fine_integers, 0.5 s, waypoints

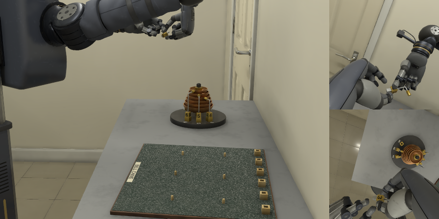R 474 -232 271, -24 83 -51, 13 -49 -86, 4, tips 15 31 124, 16 55 125, 7 45 63, -11 42 56, -22 42 51. L 478 -190 281, -14 -92 -35, -91 26 -33, 12, tips 16 -28 124, 16 -65 125, 6 -44 74, -10 -40 66, -22 -39 59. Base. Camera -826 -1229 491, 76 59 -29, 61 -79 0
47407,-23242,27136,-20887,-2870,1709,392,1492,3079,12375,1621,5455,12534,661,4488,6306,-1054,4249,5597,-2223,4217,5078,47796,-18951,28075,10787,-18295,11400,1205,1553,-2758,12439,1556,-6533,12506,642,-4395,7357,-983,-4042,6580,-2179,-3933,5921,0,0,0

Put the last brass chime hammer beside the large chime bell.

50157,-26438,21887,-20922,-3838,2390,0,1612,4369,11995,1848,4164,12007,656,4427,6355,-1028,4233,5625,-2182,4218,5061,48863,-11317,31090,10763,-18299,11404,1238,1452,-2759,12439,1540,-6522,12499,636,-4411,7346,-986,-4028,6518,-2071,-3932,5925,-1,0,6
